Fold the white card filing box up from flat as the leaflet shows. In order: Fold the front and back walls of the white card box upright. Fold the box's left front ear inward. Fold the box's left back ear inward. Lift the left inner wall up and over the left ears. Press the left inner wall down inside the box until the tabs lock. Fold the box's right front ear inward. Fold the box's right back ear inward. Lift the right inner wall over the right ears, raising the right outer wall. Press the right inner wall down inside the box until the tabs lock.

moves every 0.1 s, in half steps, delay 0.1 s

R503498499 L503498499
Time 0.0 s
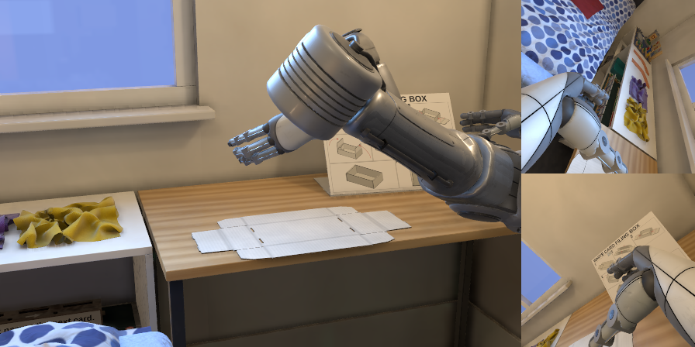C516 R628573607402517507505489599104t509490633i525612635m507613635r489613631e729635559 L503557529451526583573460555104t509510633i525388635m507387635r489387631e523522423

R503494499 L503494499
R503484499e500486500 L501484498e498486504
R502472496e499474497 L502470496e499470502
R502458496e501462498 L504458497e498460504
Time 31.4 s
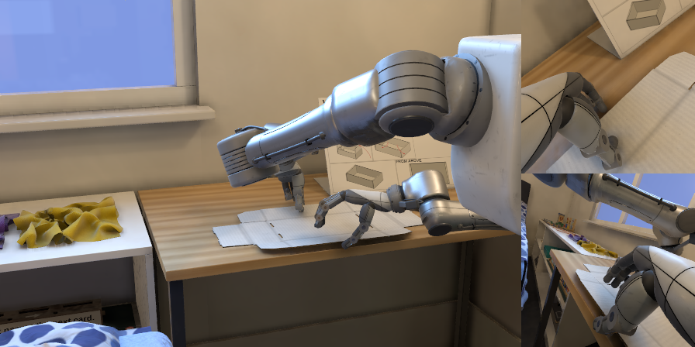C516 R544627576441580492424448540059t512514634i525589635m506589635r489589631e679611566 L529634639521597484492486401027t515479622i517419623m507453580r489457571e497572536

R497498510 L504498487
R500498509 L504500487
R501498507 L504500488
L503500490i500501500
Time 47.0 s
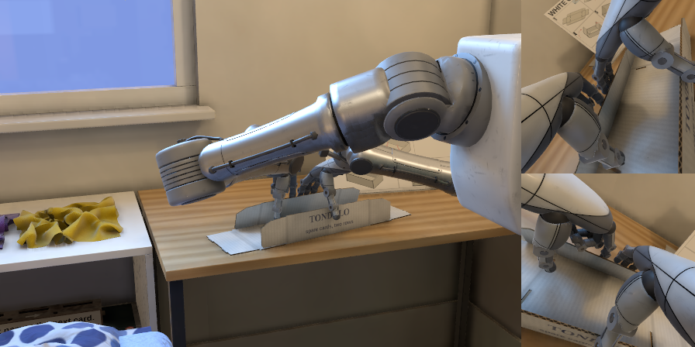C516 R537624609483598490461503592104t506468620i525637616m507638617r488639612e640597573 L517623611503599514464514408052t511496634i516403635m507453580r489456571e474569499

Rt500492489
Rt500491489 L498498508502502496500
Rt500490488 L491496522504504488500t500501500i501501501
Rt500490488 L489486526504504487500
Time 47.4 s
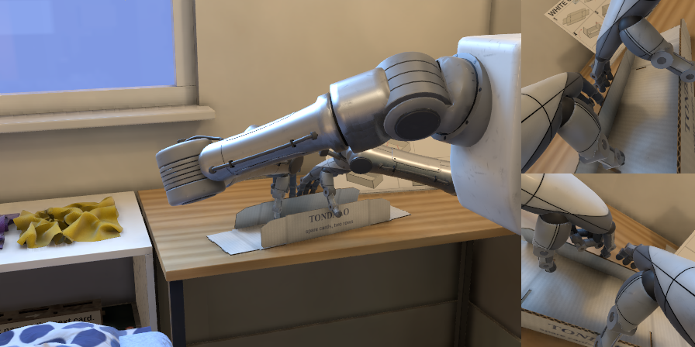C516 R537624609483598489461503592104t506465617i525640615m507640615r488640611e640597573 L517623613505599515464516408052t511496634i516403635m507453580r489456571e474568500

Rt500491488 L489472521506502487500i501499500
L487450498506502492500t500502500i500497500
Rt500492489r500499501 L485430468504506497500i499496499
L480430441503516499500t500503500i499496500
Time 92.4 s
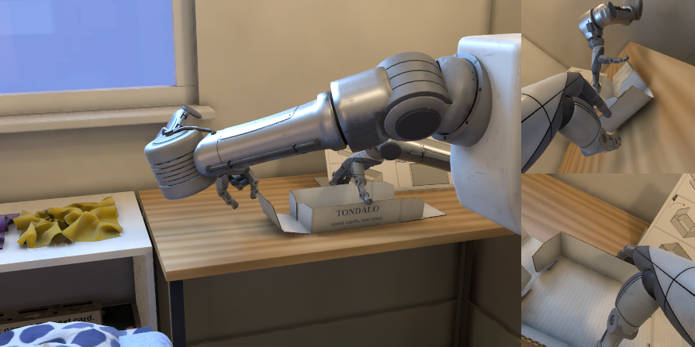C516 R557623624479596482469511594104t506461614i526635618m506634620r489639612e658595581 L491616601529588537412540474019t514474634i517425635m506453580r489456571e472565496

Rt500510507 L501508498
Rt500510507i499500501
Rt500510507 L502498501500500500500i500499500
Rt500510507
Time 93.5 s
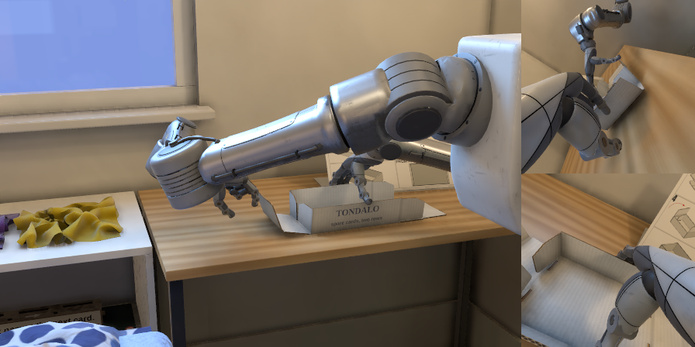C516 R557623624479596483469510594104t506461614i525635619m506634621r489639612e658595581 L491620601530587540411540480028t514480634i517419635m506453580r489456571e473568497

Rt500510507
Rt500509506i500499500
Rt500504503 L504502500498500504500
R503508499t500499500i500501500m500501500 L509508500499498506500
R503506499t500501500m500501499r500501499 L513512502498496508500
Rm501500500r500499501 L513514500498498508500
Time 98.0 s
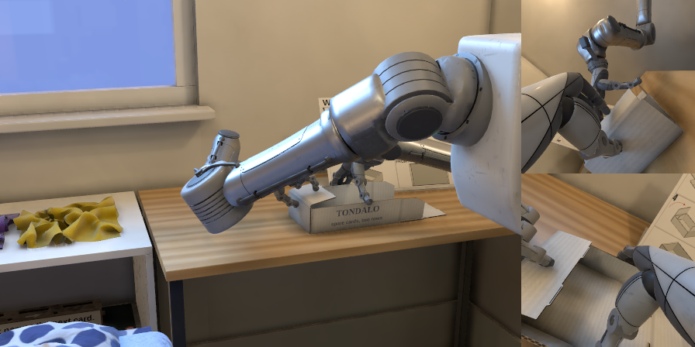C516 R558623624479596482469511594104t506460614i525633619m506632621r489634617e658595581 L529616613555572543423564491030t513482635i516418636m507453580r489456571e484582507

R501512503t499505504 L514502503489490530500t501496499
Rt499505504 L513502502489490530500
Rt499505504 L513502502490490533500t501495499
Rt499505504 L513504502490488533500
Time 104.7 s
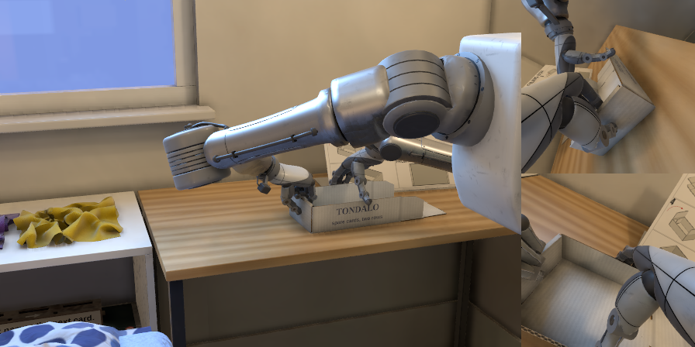C516 R557623625478596485468507594104t506461615i525633620m506632621r489633618e659596580 L527626613513592537407524472000t518457630i518438633m507451567r489454560e476565508

R504506493t500499499 L517540502t503473487
L517542502496500503500t503472487
Rr500499501 L515542501494498508500t503472487
L510540498492496512500t503472487
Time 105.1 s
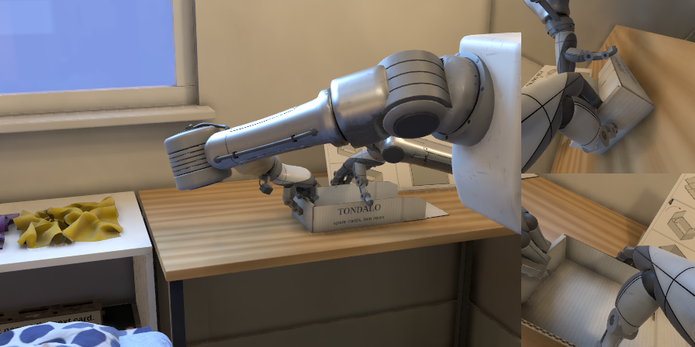C516 R558623624477596486468506595104t506460614i524633620m506633621r489633618e660596580 L529626614512592537407524472000t518457630i518438633m507451567r489454560e476565509

R498504499r500499501 L510540498492496512500t503472487e505494516
L510540498493496514500t503472487
Rr500498500 L510540498493494514500t503472486
L508542497491494513500t503471486
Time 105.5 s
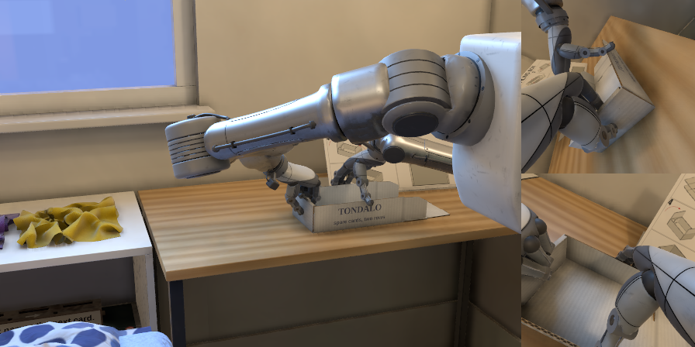C516 R558623624477596486468506594104t506460614i524633620m506633621r489633618e660596580 L529626614501594535406513468000t518458631i518439632m507452566r489454560e476560512

L508542497491496513500t503471486i506528485
Ri501498501 L508544497491496513500t503471486
L508544497491496513500t503471486
Rm500499500 L508544497493496514500t503470485
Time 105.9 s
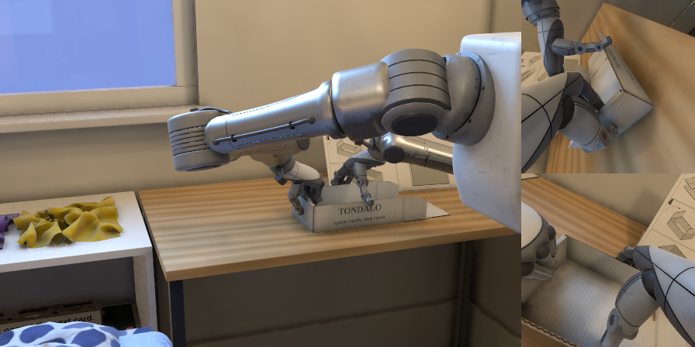C516 R558623624477596486468506594104t506460614i525633620m506633621r488632618e660596580 L529626614493595531407505465000t517459631i518440632m507452566r489454560e476559514

Rr500500501 L506544496492494516500t503469485i505526486
L506544496491494513500t503469485i505525487
L506544496491496513500t503468485
Ri500499501 L504544496492496512500t504467485
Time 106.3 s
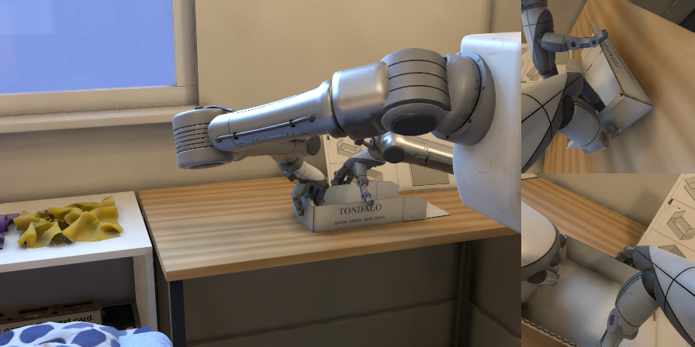C516 R558623624477596486468506594104t506460614i525633620m506632621r488632618e660596580 L530627614482594528408494461000t517461632i518443631m507451565r489454560e478559517

Lt504466484
Lt504465483
Lt504465483i504521489
Rm500500501 Lt504465483
Lt504465483
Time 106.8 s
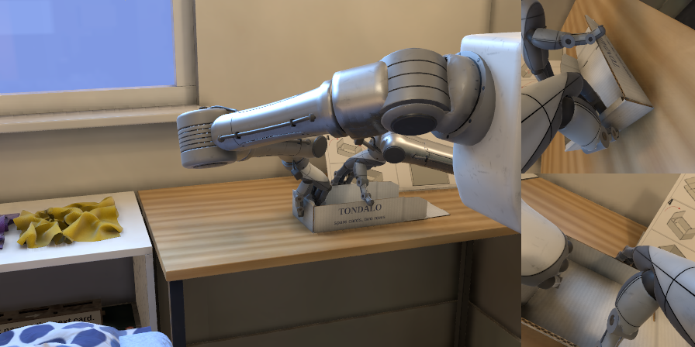C516 R558623624477596486468506594104t506460614i525633620m506632621r488632619e660596580 L531628614476594525409488460000t516463633i519445630m507451564r489454560e479559519

L498538495498500499500t504465483
Rt500498498i500502497m500503497r500503497 L496532494499504493500t504465483
R498500499i500503496r500504496 L495520493502510483500t504465483
R500488500i500503498r500503498 L492510494504512478500t504464483i504521489
R501470498i500503498m500502498r500502498 L491508496504508482500t504464483e491496487
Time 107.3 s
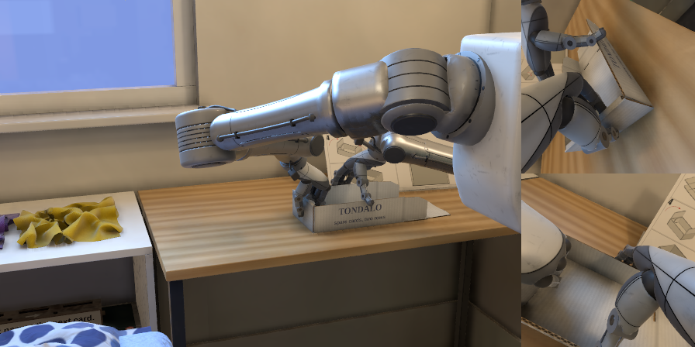C516 R558623624477596486468506594104t506460614i525634618m506635619r488635616e660596580 L531628614482595527407493463000t516464633i519445630m507450565r489454560e478559518

R511452496r500501499 L493506496504504487500t503470487i503517492m500501502r500499500
R535438493502498501500 L497504496503504490500t502478492i502510496m500501501r500499499
R551440492505490503500t500500499i500505496m500504496r500504497e547482517 L499504497501502494500t501488497i501506498m500500501
R549460491510476503500t500499500m500506495r500507494 L501502498500502496500t500499500i500501500r500501500
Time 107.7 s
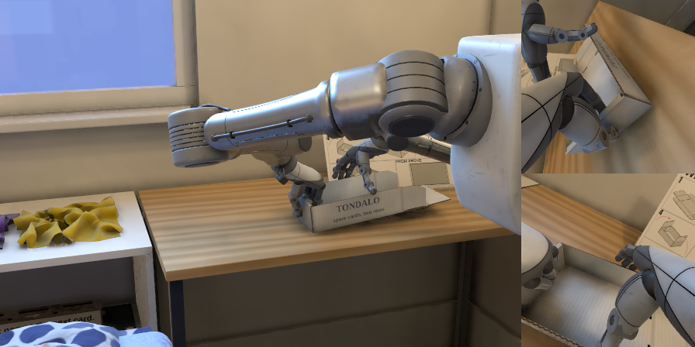C516 R561613624476596487467505594104t506460614i525637616m506636617r488637615e662595582 L530627614492595530406503467000t516463633i519444631m507450566r489453560e476557515

R542478492512468504500t500499500i500504497 L499496497t500500499i500501499
R539486493511466505500t500499499 L498486499500500500500t500500499i500500499
R542488492511466505500t500500499r500500499 L498474499501498503500t500498499i500501499
R544490493512466504500r500499500 L502466496500498504500t500498500
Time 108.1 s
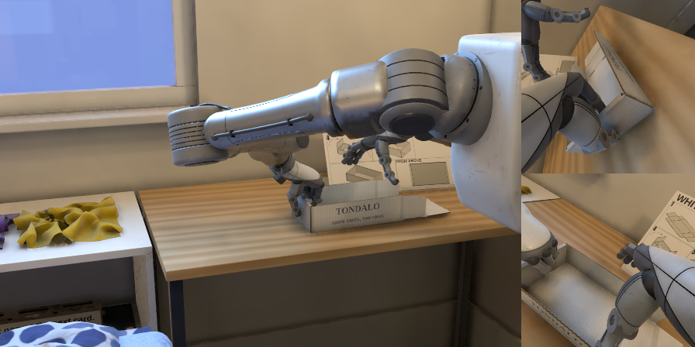C516 R571607622476597490446495584104t506461615i525642612m506642613r488643609e680592584 L529625614494595530406504467004t516467633i519443631m507450567r489454560e476556514

R544494493512466504500t500501501i500499501r500498501 L506458496497498505500t499503500i499494501m500501501r500500501
R544496493511466505500m500499502 L513444502t498509500i498483503m500502505r500501506
R544496493513466506500i500497502m500497503r500498502 L529436510496500500500t498512500i498478503m500502509r500503507
R544496493513468506500t500503502i500498501m500499500 L557442520485498495500t499508501i499486503m500501509r500502507
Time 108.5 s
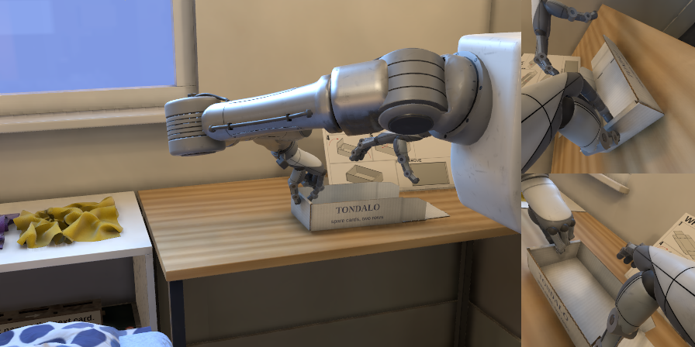C516 R580605621475597493426486566104t506462616i525641613m506642614r488642610e694589584 L531615614491595529406501466015t515473633i517431633m507452570r489455564e475550516

R544498493511468505500t500500499i500499501m500499501r500500501 L573464525479496492500t500501500i500497501m500500507r500501505
R543498495511466505500t500502501m500499501r500498502 L564496523479496492500t500501500i500498500m500500504r500500504
R543500495511466505500t499507505i500495503m500496503r500497503 L549522518481496493500t500502500i500497500
R542500492511466505500t500501501i500498502m500498502 L538534512484498492500t499505500i500494500m500500501e536518545
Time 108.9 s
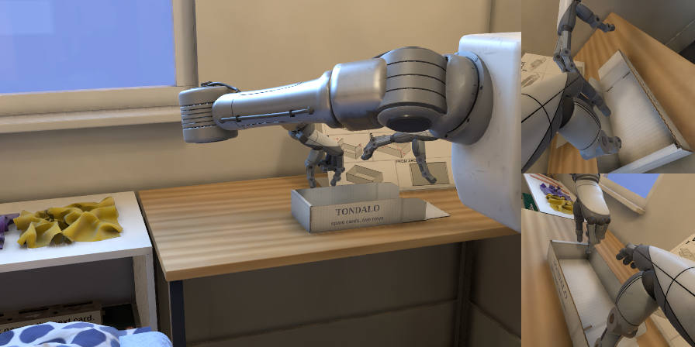C516 R588605620473596496415478547104t506463616i525640614m506640615r488640611e704585583 L543610618495598517407501464024t514477634i517422635m507453579r489457570e481549526

R542500492512466504500t500501500i500501500m500501500r500498502 L530542508486498493500t500503500i500497500m500500501
R542500492512466504500t499506504i500498502m500499501 L521548506486496493500t499505500i500495500
R542502492510466503500t500501501i500498502m500497503r500498502 L515552505487498494500t500503500i500498500
R542504492510466503500t500502501i500499501m500499501 L508550502493498496500t499505500i500495500
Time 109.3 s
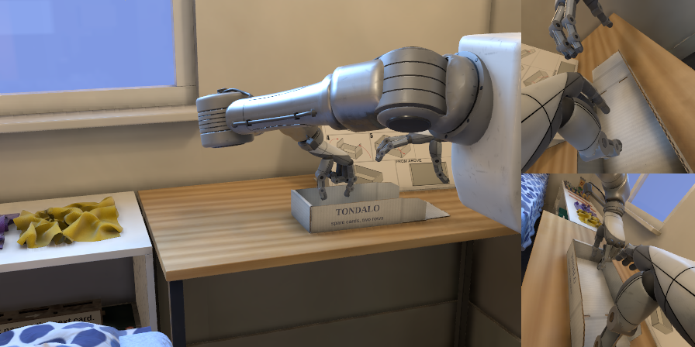C516 R597605618471596498406472521104t506467619i525638616m506639616r488637614e716577582 L550619620500600504408502462031t513482634i516416635m507453580r489457571e488554534

R541502494511468505500t499507504i500496503m500497502r500498502 L504544500i500497500
R541500494511468505500t500500499i500498502m500498502 L501534498
R532500494508474502500t499502501i500499501m500499501r500499501 L501528498
R515500496504486502500t500496497i500500501m500499501 L499524497
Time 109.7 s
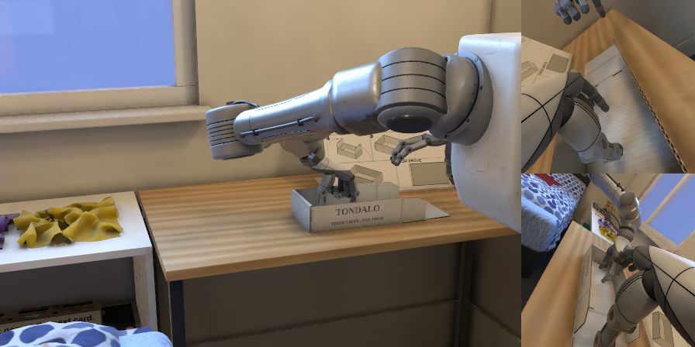C516 R606606617468595499405468495104t507472623i525634620m506635619r488635616e724569581 L551629621502600501408502461038t513486634i516412635m507453580r489457571e491560535

R504500497m500499501 L499522497500500500500
L499524497
L499530497
Lt500500501
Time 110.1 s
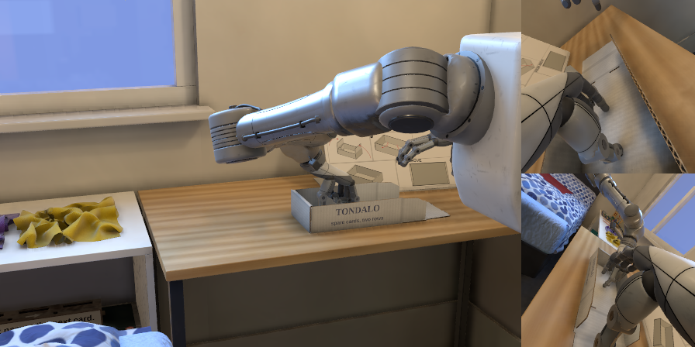C516 R609605617467594499406467489104t507469620i525634620m506634621r489635617e725569581 L552631621501600501408501461039t512487633i516412635m507453580r489457571e492561536

L497530496t500499501i500499501
hold
Lt500498501
Li500497500
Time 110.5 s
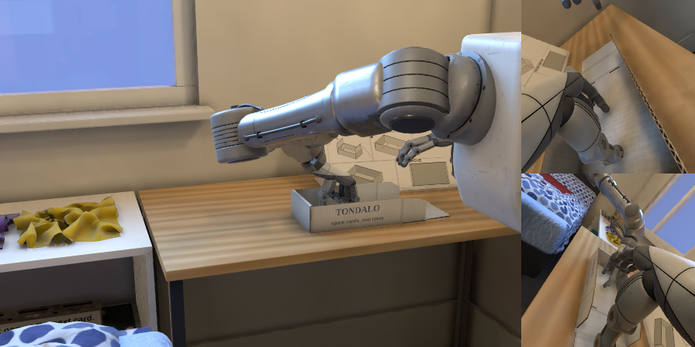C516 R609606617467594498406467489104t506468620i525634621m506634621r489635617e725569581 L552631621501600501408501461039t512488634i516413635m507453580r489457571e493562536

Lt501497501
R496502503
Li499497501
Lt500497501
R497500501 Li499496501
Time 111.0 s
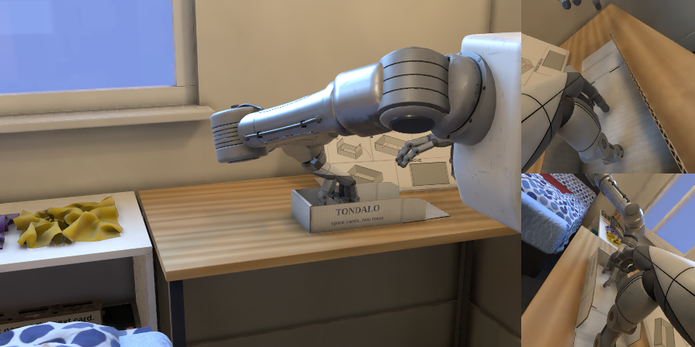C516 R608606617467594498406467489104t506468620i525634621m506634621r489635617e724569581 L552631621501600501408501461039t512488634i516413635m507453580r489457571e493561536

Li500501500
Lt500493499i501508499m500500498r500500498
Rt500502501i499498502m500494502r500499500 Lt500487499i501514498m500500496r500500497
Rt501507506i496492507m499467505r499478507 Lt501484498i501515498r500500497
Rt501514510i493484511m499430487r498436500 Lt501483499m500500497r500500497
